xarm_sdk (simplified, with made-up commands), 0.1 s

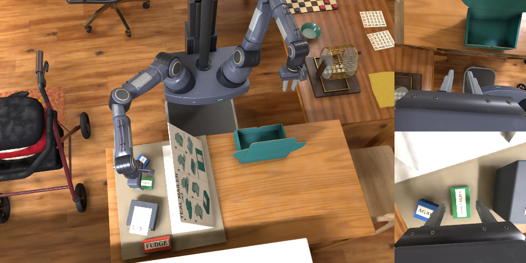R 607 -379 920, 3 19 -98, 98 -19 0, 72. L 312 335 1086, 25 0 -97, 0 -100 0, 30. Base. Camera 1109 -230 2575, -39 7 -92, 14 99 2
right.set_servo_cartesian([606.8, -379.0, 919.5, -179.8, -11.0, 79.1])
right.set_gripper_position(555)
left.set_servo_cartesian([311.9, 334.9, 1086.1, 179.9, -14.5, 0.2])
left.set_gripper_position(233)
base.move(0.0, 0.0, 0.0)

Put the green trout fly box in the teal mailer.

right.set_servo_cartesian([607.3, -378.7, 887.5, -179.8, -11.0, 78.5])
left.set_servo_cartesian([312.0, 334.8, 1086.1, 180.0, -14.5, 0.2])
base.move(0.0, -0.2, 0.0)
